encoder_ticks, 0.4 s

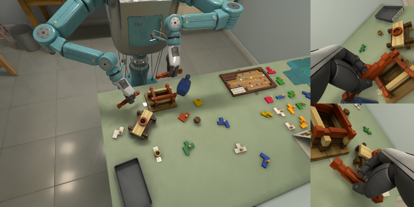R joints 68 54 -76 116 47 -57 39, 497 -177 77, 0 0 -100, 88 48 0, 9, tips 15 34 124, 23 58 125, 6 58 125. L joints 102 24 -93 120 55 -91 97, 467 45 197, 0 0 -100, -100 0 0, 9, tips 16 -34 125, 24 -59 125, 6 -57 126. Torso joints 275. Base. Camera 942 -229 761, -48 23 -85, 28 95 10
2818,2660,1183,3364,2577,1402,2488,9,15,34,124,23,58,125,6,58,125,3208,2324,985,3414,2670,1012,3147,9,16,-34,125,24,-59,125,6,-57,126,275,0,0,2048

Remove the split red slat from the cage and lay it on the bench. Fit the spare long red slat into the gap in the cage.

2774,2661,1168,3317,2554,1472,2453,0,17,49,119,22,50,123,5,51,122,3128,2235,915,3327,2564,1052,3196,0,16,-50,119,23,-52,124,6,-48,122,274,0,0,2048
